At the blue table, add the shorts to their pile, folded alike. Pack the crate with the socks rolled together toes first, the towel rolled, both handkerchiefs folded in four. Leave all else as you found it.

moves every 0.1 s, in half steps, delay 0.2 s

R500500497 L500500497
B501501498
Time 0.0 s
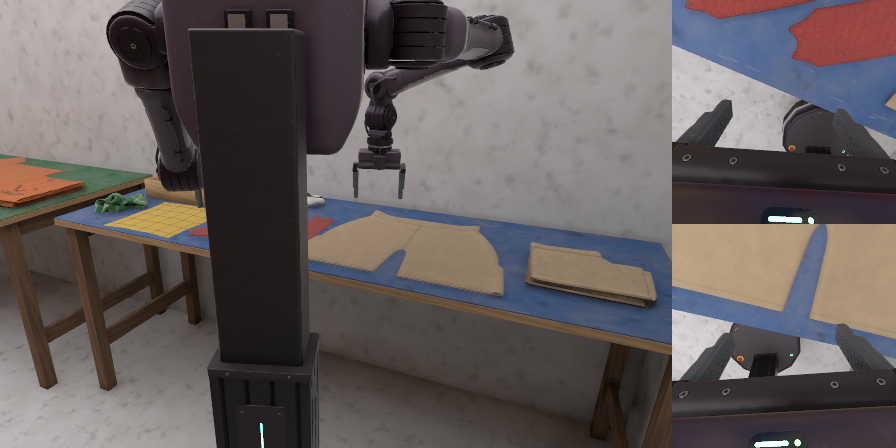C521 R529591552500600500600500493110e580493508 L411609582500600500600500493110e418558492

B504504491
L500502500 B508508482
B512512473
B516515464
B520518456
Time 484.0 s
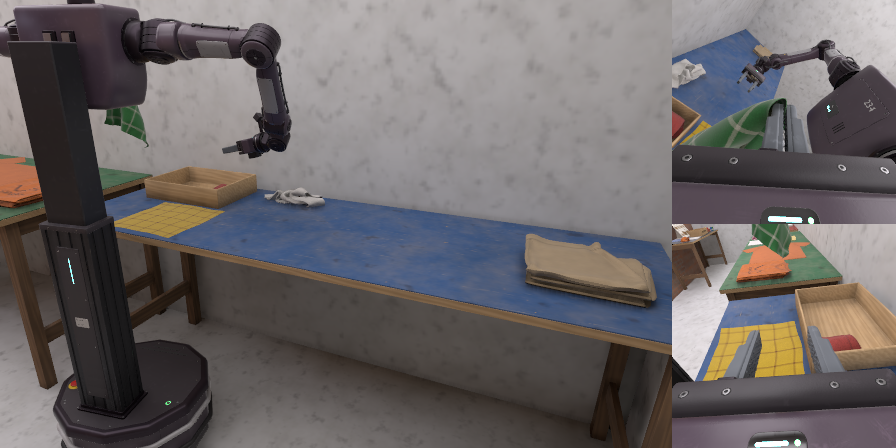C521 R403578655412524541543501590049e449494577 L292498694590517461479439424002e195490642

hold
hold
hold
hold
hold
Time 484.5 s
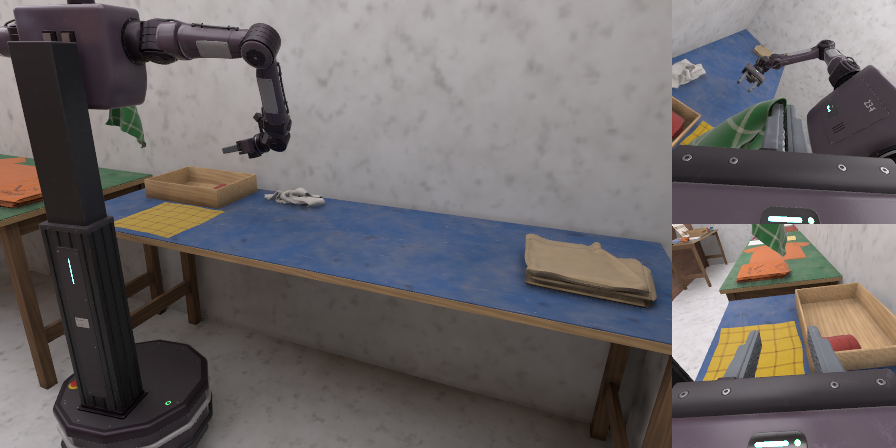C521 R403578655412524541543501590049e449494577 L292498694590517461479439424002e195490642

hold
hold
hold
hold
hold
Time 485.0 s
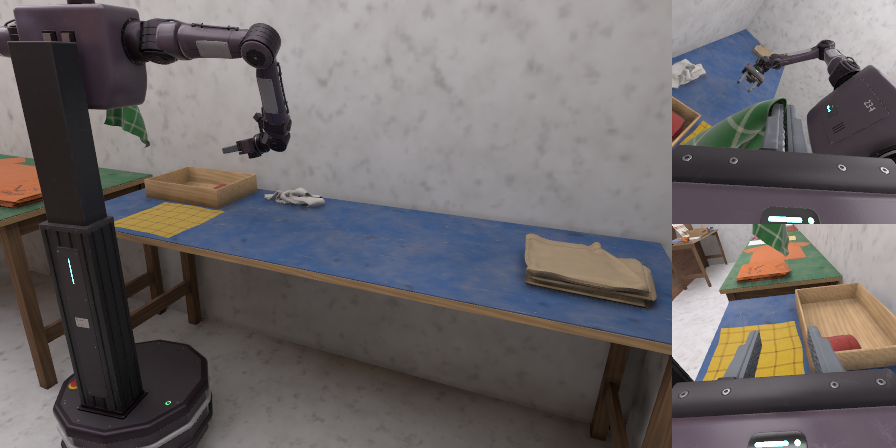C521 R403578655412524541543501590049e449494577 L292498694590517461479439424002e195490642

hold
hold
hold
hold
hold
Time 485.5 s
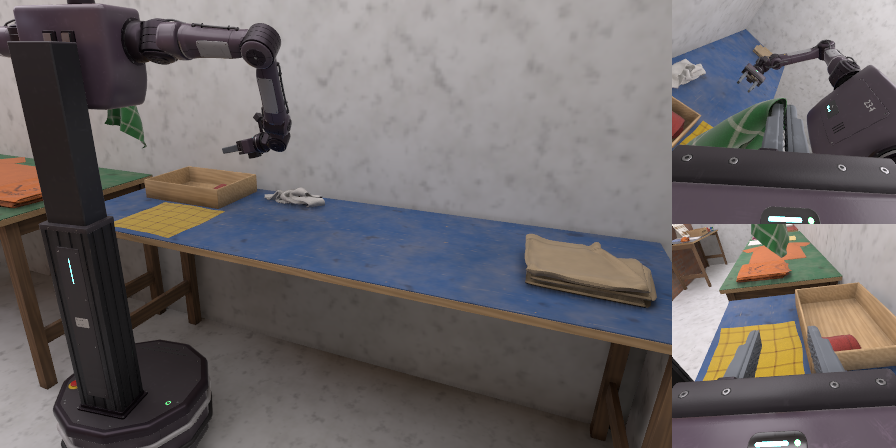C521 R403578655412524541543501590049e449494577 L292498694590517461479439424002e195490642

hold
hold
hold
hold
hold
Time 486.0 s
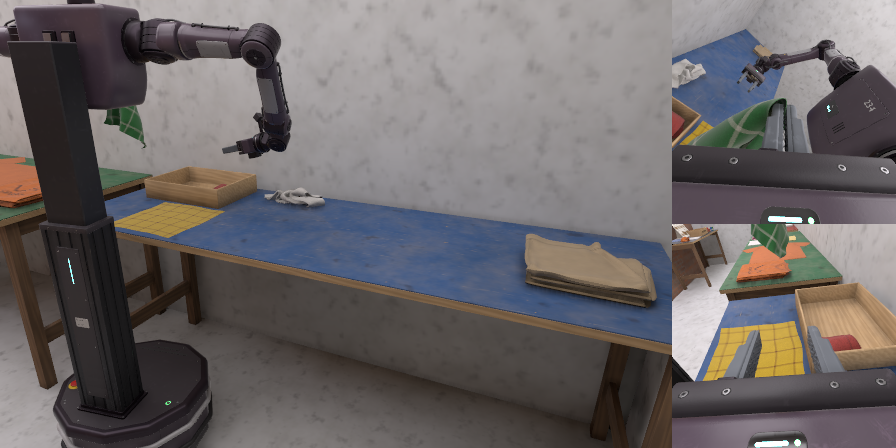C521 R403578655412524541543501590049e449494577 L292498694590517461479439424002e195490642

hold
hold
hold
hold
hold
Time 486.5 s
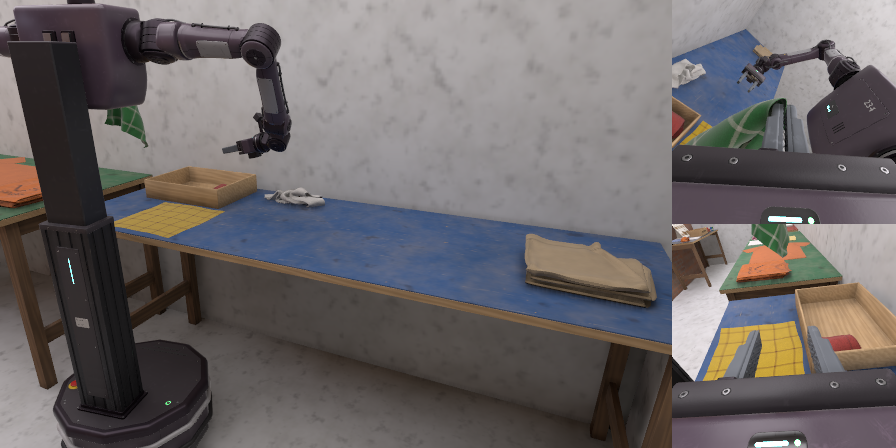C521 R403578655412524541543501590049e449494577 L292498694590517461479439424002e195490642

hold
hold
hold
hold
hold
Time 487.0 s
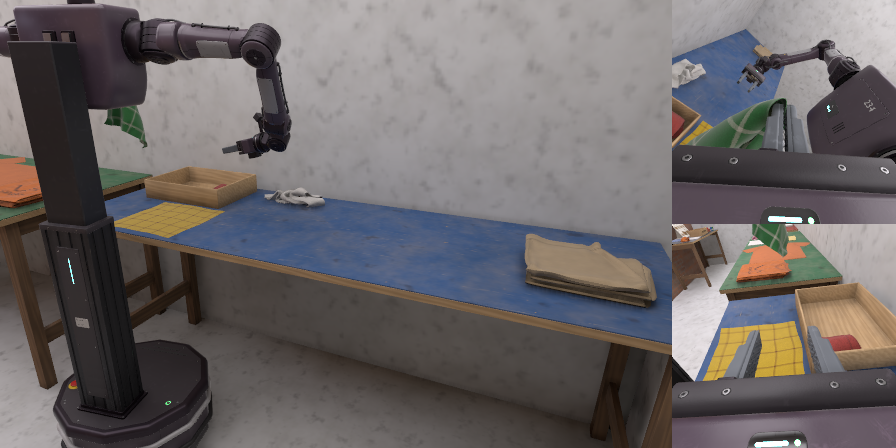C521 R403578655412524541543501590049e449494577 L292498694590517461479439424002e195490642

hold
hold
hold
hold
B498498499
B494493498
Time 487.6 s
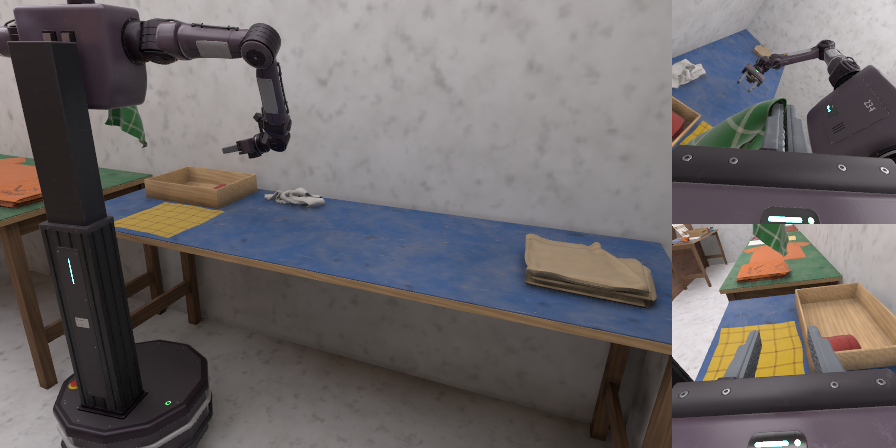C521 R403578655412524541543501590049e449494577 L292498694590517461479439424002e195490642

B487485496
B480478494
B474472491
B469466490
B465461488
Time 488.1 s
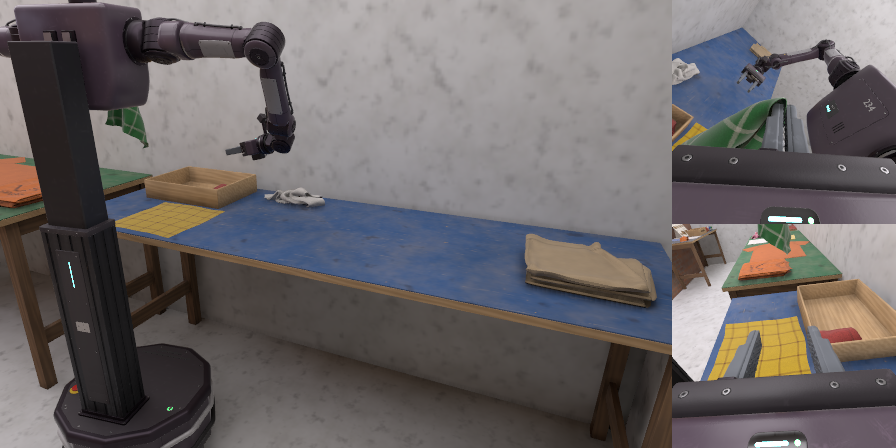C521 R411578643413524543545501590049e456494564 L301498684590517459477439424002e203490633

B462457487
L501502496 B458454486
B456452486
R501500496 L501500493 B455451485
B454450485
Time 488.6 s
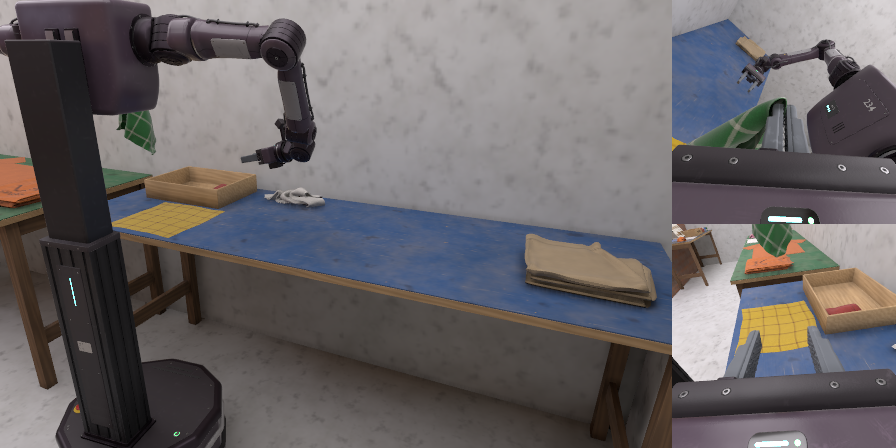C521 R432578611415524547549501587049e472494530 L324498658587517455473439426002e223490612

B455451485
B457453486
B460456486
B464460488
B468465489
